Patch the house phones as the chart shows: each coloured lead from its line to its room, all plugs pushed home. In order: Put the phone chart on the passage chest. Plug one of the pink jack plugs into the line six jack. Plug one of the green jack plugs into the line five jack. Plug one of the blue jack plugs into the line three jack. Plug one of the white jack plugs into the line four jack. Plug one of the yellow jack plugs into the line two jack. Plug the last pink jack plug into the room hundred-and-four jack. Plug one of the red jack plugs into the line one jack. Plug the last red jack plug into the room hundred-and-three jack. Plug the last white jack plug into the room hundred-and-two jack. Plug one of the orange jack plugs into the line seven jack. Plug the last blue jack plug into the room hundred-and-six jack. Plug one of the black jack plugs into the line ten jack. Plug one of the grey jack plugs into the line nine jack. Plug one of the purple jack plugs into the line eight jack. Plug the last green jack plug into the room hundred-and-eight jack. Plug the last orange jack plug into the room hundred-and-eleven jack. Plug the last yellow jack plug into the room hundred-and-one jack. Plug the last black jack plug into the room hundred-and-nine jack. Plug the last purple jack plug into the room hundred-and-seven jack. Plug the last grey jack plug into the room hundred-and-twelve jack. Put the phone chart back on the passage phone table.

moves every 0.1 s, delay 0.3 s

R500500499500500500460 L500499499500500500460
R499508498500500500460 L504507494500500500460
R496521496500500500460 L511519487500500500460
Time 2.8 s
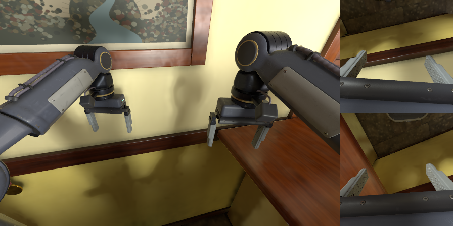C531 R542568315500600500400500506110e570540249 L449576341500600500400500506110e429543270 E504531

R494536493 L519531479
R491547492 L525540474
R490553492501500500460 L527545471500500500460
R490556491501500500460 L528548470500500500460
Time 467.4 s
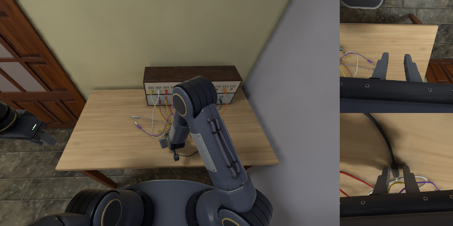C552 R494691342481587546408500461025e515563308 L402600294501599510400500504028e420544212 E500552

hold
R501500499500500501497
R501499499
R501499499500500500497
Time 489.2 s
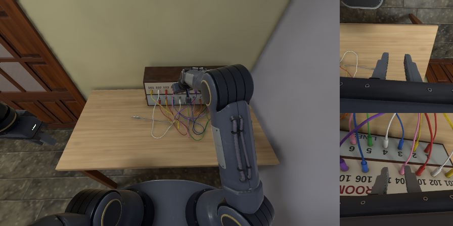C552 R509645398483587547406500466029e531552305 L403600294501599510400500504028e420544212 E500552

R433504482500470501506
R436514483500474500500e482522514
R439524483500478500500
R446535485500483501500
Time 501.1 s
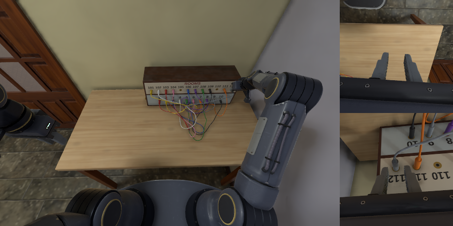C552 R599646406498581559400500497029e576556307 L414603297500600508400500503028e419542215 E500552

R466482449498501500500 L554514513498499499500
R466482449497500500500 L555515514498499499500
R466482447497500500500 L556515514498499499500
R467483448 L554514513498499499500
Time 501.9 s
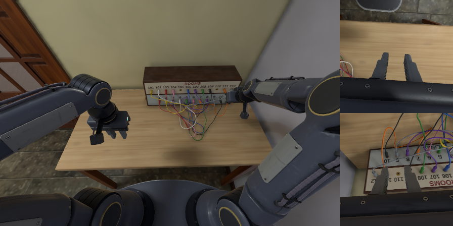C552 R573631365499583555400500498029e565532269 L458616309499600501400499500028e419534246 E500552

R472486457498500501500 L509501502
R473486458498501500500
R472484456498501499500 L500500499500500500500
R472483455
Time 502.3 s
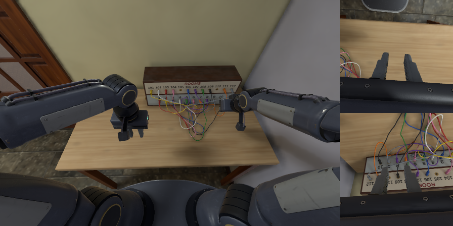C552 R563626349499585553400499498029e573532254 L467618311500600500400500500028e421534254 E500552

R476485462
R482489472499501500500
R490494485
hold
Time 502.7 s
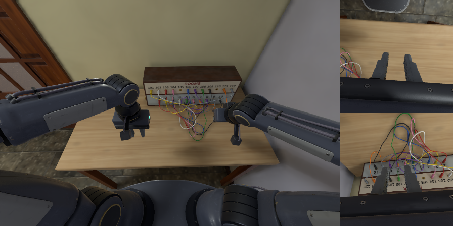C552 R550619330499586551400500499029e597544241 L468619312500600500400500500028e421534255 E500552

hold
R500499499
hold
B498501506
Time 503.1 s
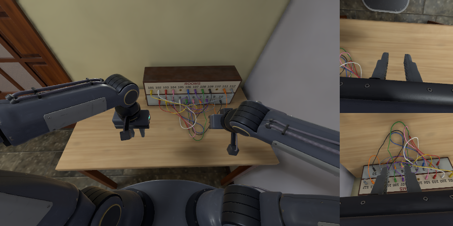C552 R547618324499586550400500499029e599545240 L468619312500600500400500500028e421534255 E500552

B495502516
B491504529
B488506540
B485508552
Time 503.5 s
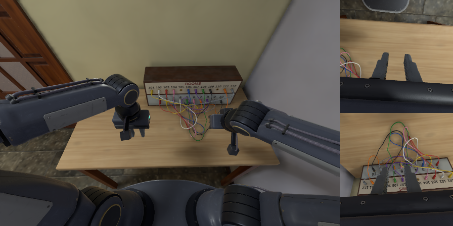C552 R547618324499587550400499499029e599545240 L468619311500600500400500500028e421533254 E500552

B482508560
B479509568
B477510575
B476511580
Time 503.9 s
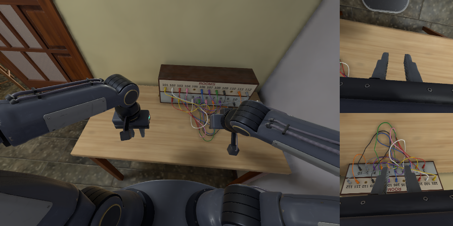C552 R547617324499586550400499499029e599545239 L468619311500600500400500500028e422534257 E500552

B476510581
B475511584
B476510579
B476511579
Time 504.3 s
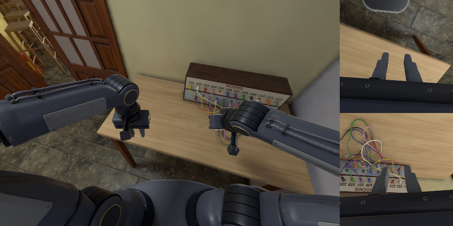C552 R547617324499587550400500500029e600545238 L468619311500600500400500500028e423534258 E500552

B478509572
B480509566
B483508557
B486507547
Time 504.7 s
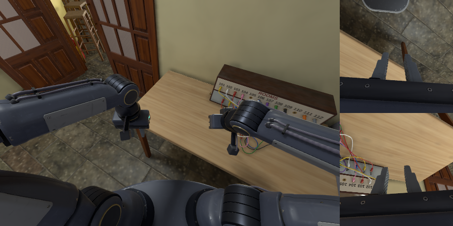C552 R547617324499587550400500500029e600545239 L468619312500600500400500500028e423534258 E500552

B489505537
B493503524
B497502512
B499502506
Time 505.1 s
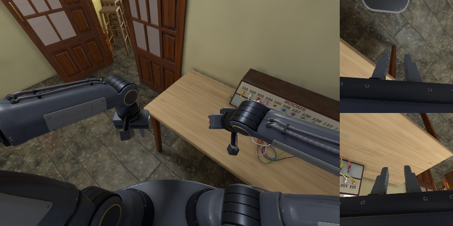C552 R547617324500586550400500500029e599545241 L468619312500600500400500500028e422534255 E500552

B500503509
B500506518
B500509528
B499512537
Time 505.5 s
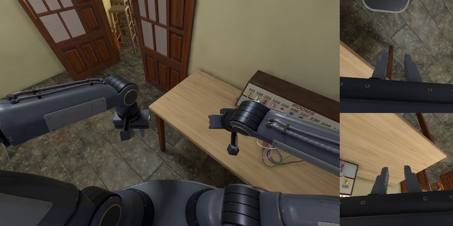C552 R547617324499586550400500500029e599545240 L468619312500600500400500500028e421534255 E500552

B499514544
B498517553
B498520560
B498522566
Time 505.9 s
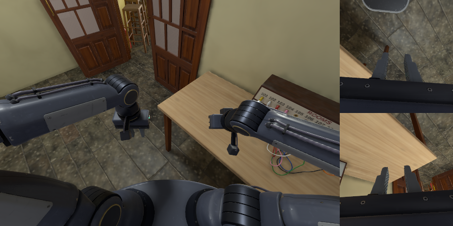C552 R547617324499586550400499500029e599545240 L468619312500600500400500500028e421534254 E500552

B498523572
B498524576
B498526582
B497527583
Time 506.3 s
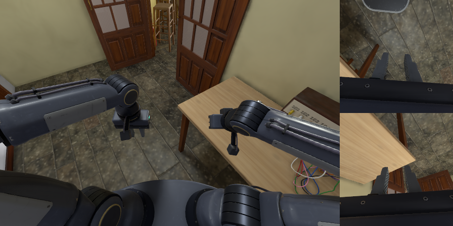C552 R547617324499587550400500500029e600545238 L468619312500600500400500500028e423534256 E500552

B497528585
B497528586
B497528588
B497527585
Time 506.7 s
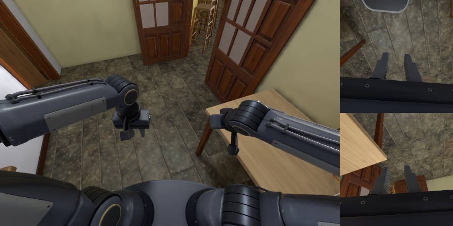C552 R547618324499587550400500500029e600545237 L468619311500600500400500500028e423533256 E500552

B497528586
B497526581
B497526579
B498523572
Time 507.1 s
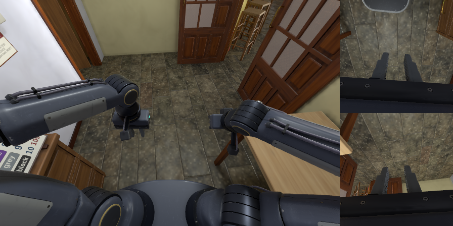C552 R547617324499587550400500500029e600545237 L468619311500600500400500500028e423534257 E500552

B498522568
B498520563
B499519556
B499516548
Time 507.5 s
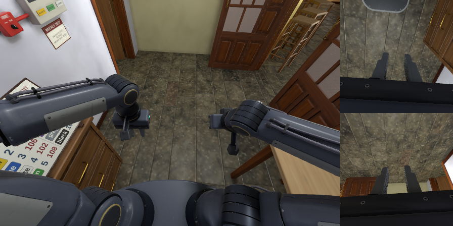C552 R547617324499587550400500500029e599545240 L468619312500600500400500500028e421534254 E500552

B499513540
B499510531
L501499499 B500507522
B500504513
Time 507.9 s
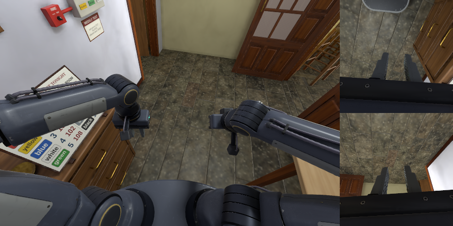C552 R547617324500587550400500500029e600545239 L468619311500600500400500500028e423533255 E500552

B500502507
B501501507
B503501513
B506503522
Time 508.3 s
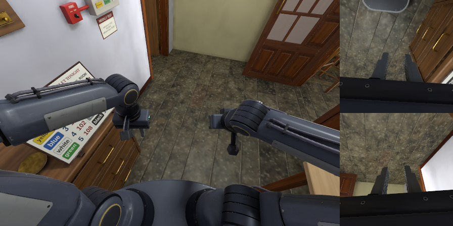C552 R547617324500587550400500500029e599545240 L468619312500600500400500500028e422534255 E500552

B508505531
B510506539
B512507547
B514508556
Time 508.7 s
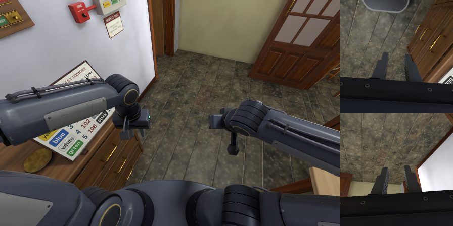C552 R547617325499586550400499500029e599545239 L468618312500600500400500500028e421534255 E500552

B515509562
B516510568
B517512574
B518512577
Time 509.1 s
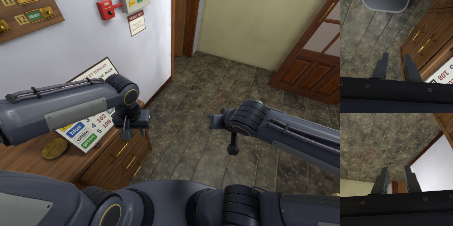C552 R547617324499586550400500500029e599545237 L468618312500600500400500500028e422534255 E500552

B519513582
B520513586
B520513586
B521513586
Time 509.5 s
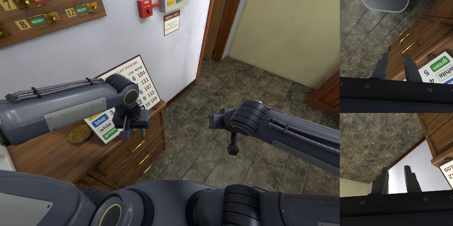C552 R547617324499586550400500500029e599545241 L468618312500600500400500500028e421534255 E500552

B521514588
B520514585
B520514585
B519512580
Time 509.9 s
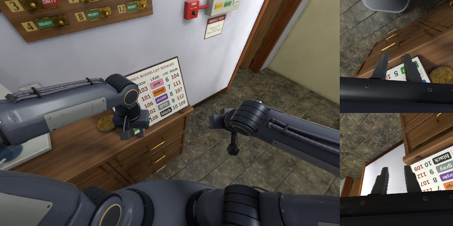C552 R547617324499587550400500500029e599545240 L468619312500600500400500500028e421534254 E500552

B518511575
B517511571
B516510566
B514509560
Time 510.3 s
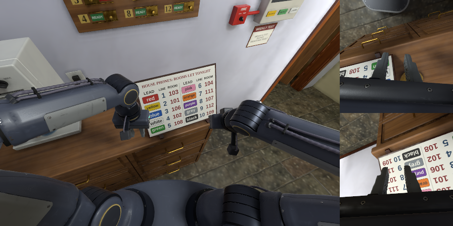C552 R547617324499587550400500500029e599545236 L468619312500600500400500500028e423533255 E500552

B513508553
B511507546
B509506538
B507504528
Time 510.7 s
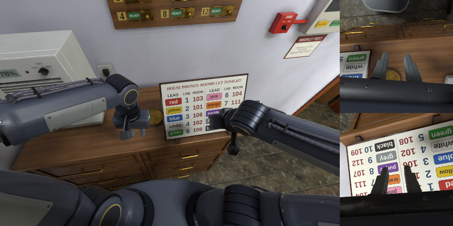C552 R547617324499587550400500500029e599545240 L468619312500600500400500500028e421534254 E500552

B505503520
B503501511
hold
hold
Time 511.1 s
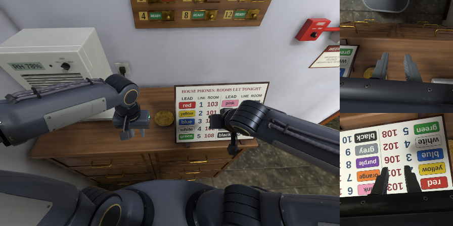C552 R547617324500586550400500500029e599545239 L468618312500600500400500500028e422534255 E500552

hold
hold
hold
R500485499500500500521
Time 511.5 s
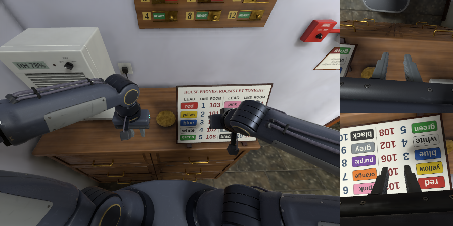C552 R547617324499586550400500500029e599545240 L468618312500600500400500500028e421534255 E500552

R500470499
R500455500
R500447502499498500500
R501447508493490499500e498497509
R503455516487481499500e487488516
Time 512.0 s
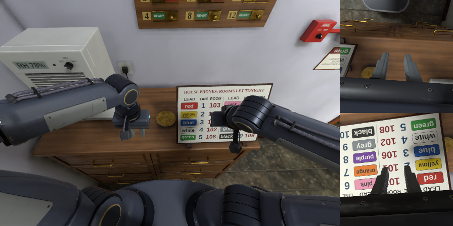C552 R547612324499587550400500500029e601547240 L468619312500600500400500500028e421534255 E500552

R505473522483475498500
R507490524482473497500
R508499524483472495500
R509500525485471494500
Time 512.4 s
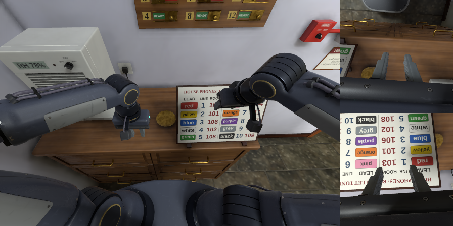C552 R548590329492592538402499481050e596543245 L468618312500600500400500500028e421534255 E500552

R509501527489469495511
R511504532491465497500
R512507535494462499500
R512510537497461503500
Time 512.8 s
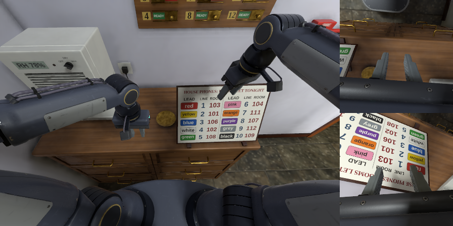C552 R551589339489599511417496445050e563530258 L468618312500600500400500500028e421534255 E500552

R511511536499462507500
R511511535500464510500
R509509532500466511500
R507507524499474509500
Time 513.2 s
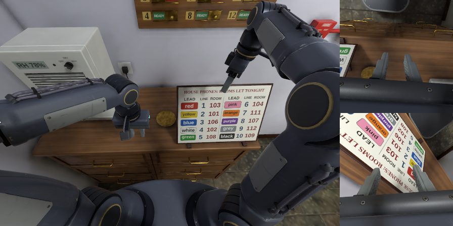C552 R555591352487599497450491414061e553533276 L468618312500600500400500500028e422534254 E500552

R505505515499482506500
R502502506500491503500
R500500500
hold
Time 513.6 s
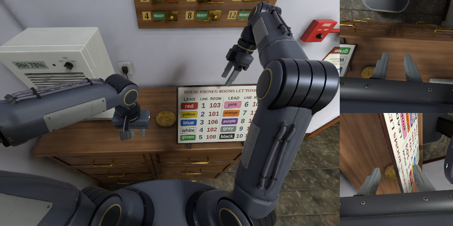C552 R559596366476596486499485401061e556545299 L468618311500600500400500500028e421534254 E500552

hold
R501507495495500500489
R501515491491500499500
R500520488488500499500
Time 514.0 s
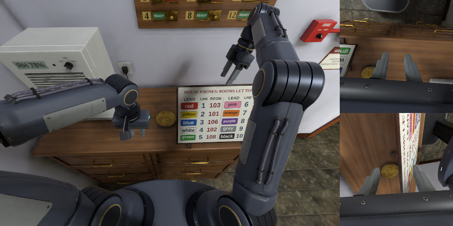C552 R560596367475596485504486401061e557546300 L468618311500600500400500500028e421534254 E500552

R500521487487500499500
R500522486487501500500e495512516
R500521487487501500500
R500519488488500500500
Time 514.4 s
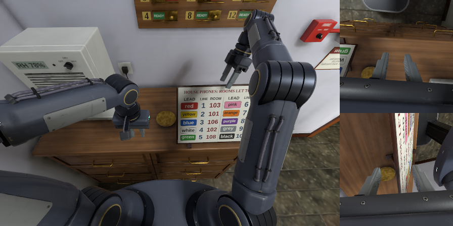C552 R560602364476593472504473404050e556549304 L468618311500600500400500500028e421534254 E500552

R501516490490500500500
R500509493494500500500
hold
hold
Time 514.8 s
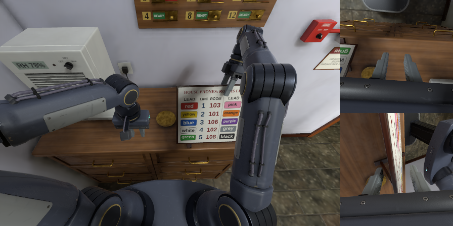C552 R560611359476587456503456410050e555554310 L468618311500600500400500500028e421534254 E500552

R500499499500500500460
R500500499500500500460
R500500499500500500460
hold
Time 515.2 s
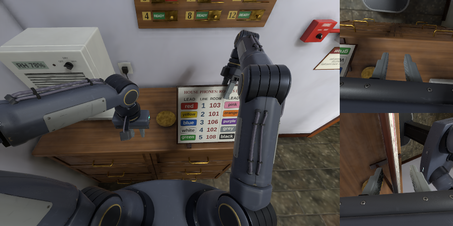C552 R560612358476585454503453412050e554554310 L468618311500600500400500500028e421534254 E500552

hold
R500499499500500500466
hold
hold
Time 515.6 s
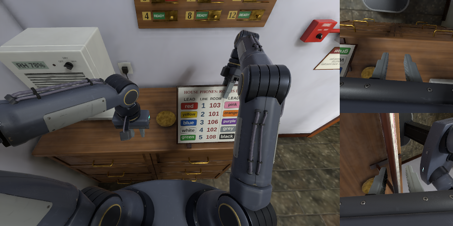C552 R560613358476585453503453412020e554554310 L468618311500600500400500500028e421534254 E500552

hold
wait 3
R500490496502500499500
R500480492504501499500
R501472485504501500500
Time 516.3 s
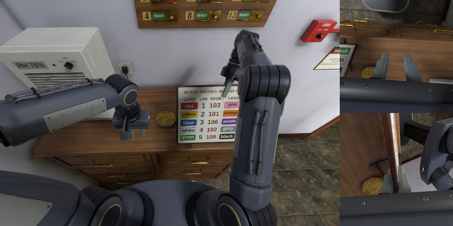C552 R560613358476585454504453412006e554554310 L468618311500600500400500500028e421534254 E500552

R503471479502502500500
R505475473501502500500
R506478468501502500500
R506480463
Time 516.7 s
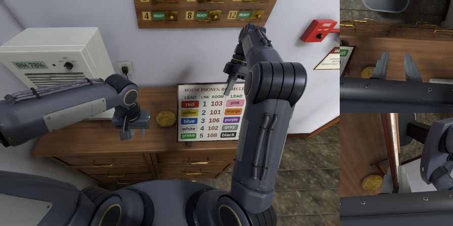C552 R560605355476588459502458409006e555549304 L468618311500600500400500500028e421534254 E500552

R506481463500502500500e506481464
R505483468500502500500
R504487475500502500500
R502491486
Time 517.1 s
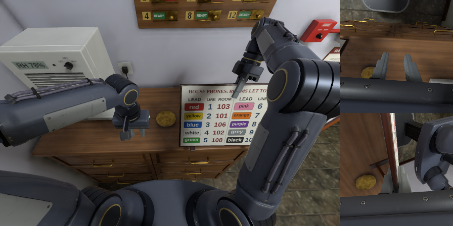C552 R563597342475589461500460408006e558540291 L468618311500600500400500500028e421534254 E500552

R501495494
hold
hold
hold
